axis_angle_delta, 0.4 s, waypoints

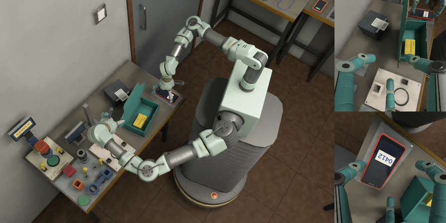R 429 -102 65, -1 4 -100, 23 97 3, 112, tips 0 -64 147, 55 32 146, -55 32 147. L 591 239 195, 8 -67 -74, -85 -43 29, 67, tips 0 42 147, 36 -21 147, -36 -21 147. Base. Camera 134 849 1647, 13 -46 -88, -93 -36 5

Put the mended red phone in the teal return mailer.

right position: 0.1 -0.8 -4.7; rotation: -0.95 -0.11 0.30 2.5; gripper: 11.2; thumb: 0.0 0.0 0.0; index: 0.0 0.0 0.0; middle: 0.0 0.0 0.0
left position: 0.0 0.0 0.0; gripper: 6.8; thumb: 0.0 0.0 0.0; index: 0.0 0.0 0.0; middle: 0.0 0.0 0.0
base: 0.0 0.0 0.0
